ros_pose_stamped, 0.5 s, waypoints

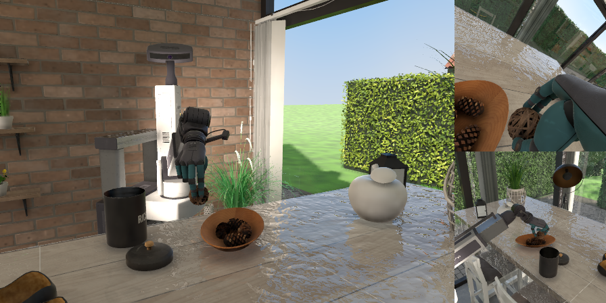R 396 -597 1254, 9 -14 -99, 21 -96 16, 43, tips 15 14 122, 24 71 123, 6 74 123, -8 29 66, -17 31 57. Camera 702 -1371 1494, -28 95 -16, 96 28 0
pose: {position: {x: 0.3958, y: -0.5971, z: 1.2542}, orientation: {x: 0.990, y: 0.109, z: 0.040, w: 0.076}}
gripper: {position: 0.0431}
thumb: {thumb_x: 0.0149, thumb_y: 0.0145, thumb_z: 0.1222}
index: {index_x: 0.0241, index_y: 0.0713, index_z: 0.1228}
middle: {middle_x: 0.0063, middle_y: 0.0738, middle_z: 0.1227}
ring: {ring_x: -0.0083, ring_y: 0.0285, ring_z: 0.0661}
little: {little_x: -0.0169, little_y: 0.0309, little_z: 0.0572}

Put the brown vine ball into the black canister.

pose: {position: {x: 0.2891, y: -0.6233, z: 1.2993}, orientation: {x: 0.993, y: 0.115, z: 0.016, w: 0.029}}
gripper: {position: 0.0280}
thumb: {thumb_x: 0.0150, thumb_y: 0.0275, thumb_z: 0.1202}
index: {index_x: 0.0231, index_y: 0.0644, index_z: 0.1218}
middle: {middle_x: 0.0063, middle_y: 0.0659, middle_z: 0.1208}
ring: {ring_x: -0.0083, ring_y: 0.0285, ring_z: 0.0631}
little: {little_x: -0.0160, little_y: 0.0309, little_z: 0.0570}
